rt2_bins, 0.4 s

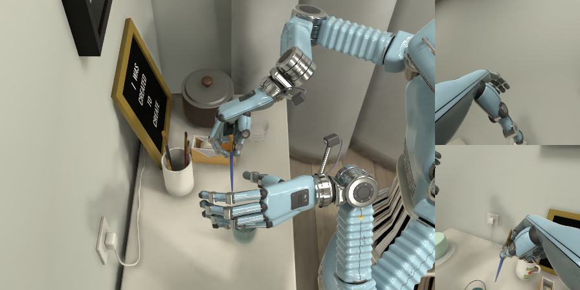R 580 64 284, -7 52 -85, 99 13 0, 0, tips 17 75 126, 18 96 127, 7 69 70, -10 64 60, -22 62 53. L 578 251 433, 80 -45 -39, -59 -68 -44, 108, tips 16 -23 126, 25 -155 127, 7 -155 127, -11 -156 122, -28 -156 103. Camera 571 783 1324, 3 -58 -82, -100 -3 -1

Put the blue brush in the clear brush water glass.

0 105 165 116 130 128 131 254 128 128 128 128 128 128 128 128 128 128 128 128 128 128 128 128 128 128 128 128 128 0 128 128 128 128 128 128 128 128 128 128 128 128 128 128 128
